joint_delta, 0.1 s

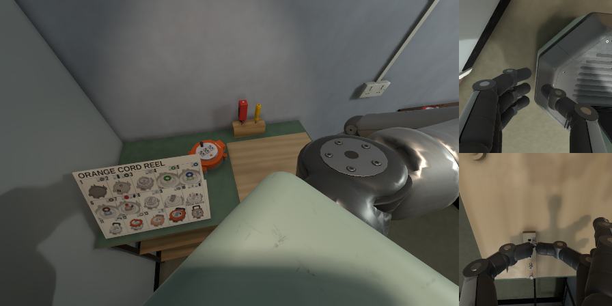R joints 75 125 -120 109 -45 -5 102, 96 -620 862, 3 -2 -100, 85 -53 4, 2, tips 0 -12 129, 23 83 143, 0 8 131, -23 86 141. L joints 19 24 -128 48 -1 -18 -145, 120 283 436, 1 -1 -100, 1 -100 1, 13, tips 0 17 145, 23 -15 147, 0 -15 147, -23 -15 147. Torso joints 819. Base. Head -46 52. Camera 103 -56 1539, 43 -44 -79, -72 -70 0

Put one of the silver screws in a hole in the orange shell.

R515469526539460468575498t500504498i500499501m500494496r500496502 L500500500500500500500501t500500500i500499500m500499500r500499500 B500500500
